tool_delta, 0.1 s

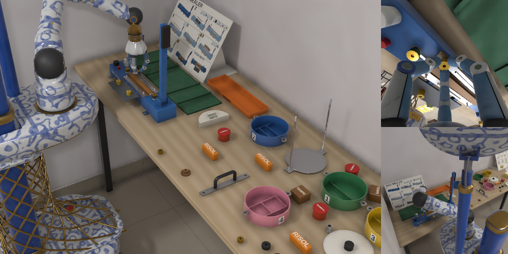R -234 1171 2081, 0 100 -1, 76 0 -65, 14, tips 0 -15 146, 13 7 147, -13 8 147. Base. Camera 1245, 0 58 82, 100 0 0

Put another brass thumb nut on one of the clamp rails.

R499498499500500556486t500509495i491493495m510491494 B500500500
